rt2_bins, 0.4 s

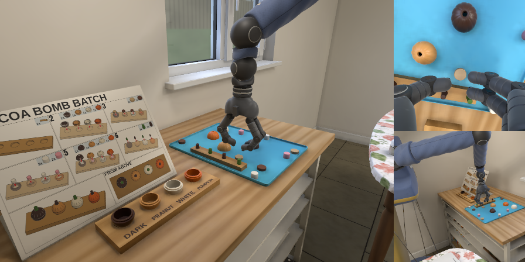R 708 -106 52, 1 0 -100, -94 -34 0, 26, tips 0 -25 159, 15 23 160, -15 24 160. Base. Camera 173 450 415, 76 -54 -37, -58 -81 -1

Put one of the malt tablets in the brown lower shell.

0 127 128 120 128 128 128 211 128 128 128 128 128 128 128 128 128 128 128 128
